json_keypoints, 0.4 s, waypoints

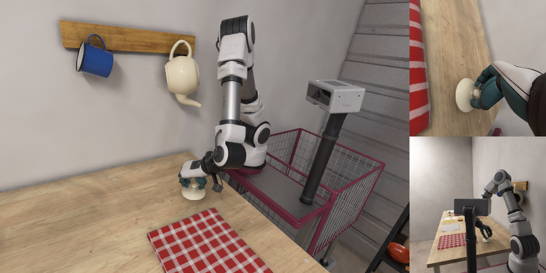R 626 -16 38, -35 -29 -89, 64 -77 0, 32, tips 15 23 124, 21 71 126, 4 70 125, -13 70 121. Camera 991 500 514, -55 -73 -41, -82 56 11
{"arm": {"points": [668.1, 18.1, 144.8, 609.5, 3.6, 37.9, 643.0, -36.5, 37.7], "thumb": [14.6, 22.9, 124.2], "index": [20.8, 70.7, 125.7], "middle": [3.5, 69.7, 125.0], "ring": [-12.6, 70.1, 121.5]}}

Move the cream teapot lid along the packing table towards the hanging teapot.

{"arm": {"points": [672.3, 22.1, 161.5, 612.4, 8.9, 54.6, 648.3, -34.0, 54.4], "thumb": [14.6, 21.3, 124.3], "index": [20.8, 72.6, 124.7], "middle": [3.5, 72.8, 125.0], "ring": [-12.6, 73.2, 121.5]}}
